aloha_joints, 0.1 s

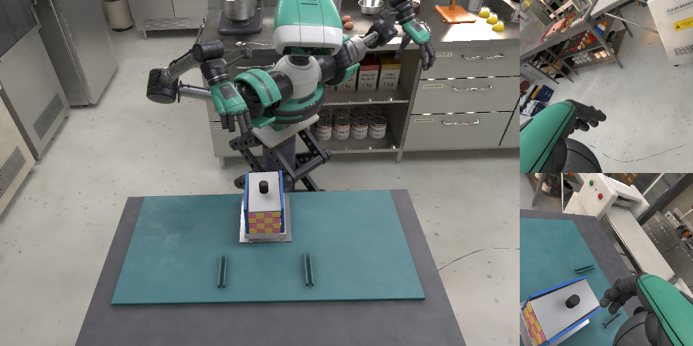R joints 86 132 -25 121 120 -87 16, 278 -433 295, 1 -3 -100, 98 -18 2, 51, tips 14 14 125, 24 79 125, 6 80 126, -10 40 66, -22 39 60. L joints 136 94 -67 134 -77 103 -139, 337 312 249, 0 0 -100, -100 0 0, 96, tips 15 12 123, 21 -106 124, 4 -106 125, -13 -107 122, -28 -104 102. Torso joints 162. Base. Camera 1005 -956 933, -58 47 -66, 66 75 -5
[2.378, 1.642, -1.172, 2.331, -1.337, 1.802, -2.424, 1.00, 0.015, 0.012, 0.123, 0.021, -0.106, 0.124, 0.004, -0.106, 0.125, -0.013, -0.107, 0.122, -0.028, -0.104, 0.102, 1.496, 2.307, -0.444, 2.118, 2.090, -1.521, 0.279, 0.53, 0.014, 0.014, 0.125, 0.024, 0.079, 0.125, 0.006, 0.080, 0.126, -0.010, 0.040, 0.066, -0.022, 0.039, 0.060, 0.162, 0.000, 0.000, 0.000]

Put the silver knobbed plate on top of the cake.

[2.377, 1.642, -1.173, 2.331, -1.339, 1.801, -2.425, 1.00, 0.015, 0.012, 0.123, 0.021, -0.106, 0.124, 0.004, -0.106, 0.125, -0.013, -0.107, 0.122, -0.028, -0.104, 0.102, 1.513, 2.305, -0.429, 2.105, 2.101, -1.567, 0.271, 0.53, 0.015, 0.013, 0.125, 0.024, 0.080, 0.125, 0.006, 0.080, 0.126, -0.010, 0.040, 0.066, -0.021, 0.039, 0.059, 0.162, 0.000, 0.000, 0.000]
